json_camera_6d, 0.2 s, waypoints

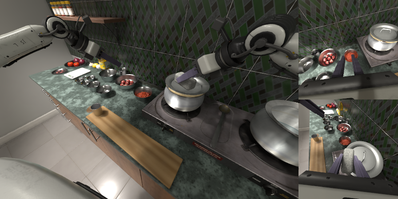R 151 -90 455, -34 15 93, 88 -31 37, 44. L -175 -194 570, 53 17 83, 71 46 -54, 27. Base. Head 23 40. Camera 548, 0 -76 -64
{"right": {"position": [0.151, -0.090, 0.455], "rotation": [-0.338, -0.941, 0.023, 0.877, -0.306, 0.371], "gripper": 0.044}, "left": {"position": [-0.175, -0.194, 0.570], "rotation": [0.473, -0.872, -0.121, 0.706, 0.458, -0.539], "gripper": 0.027}, "base": [0.000, 0.000, 0.000], "head": [0.404, 0.701]}

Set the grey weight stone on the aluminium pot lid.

{"right": {"position": [0.187, -0.125, 0.478], "rotation": [-0.278, -0.960, 0.038, 0.919, -0.254, 0.302], "gripper": 0.034}, "left": {"position": [-0.175, -0.194, 0.569], "rotation": [0.473, -0.872, -0.122, 0.706, 0.458, -0.540], "gripper": 0.027}, "base": [0.000, 0.000, 0.000], "head": [0.403, 0.700]}
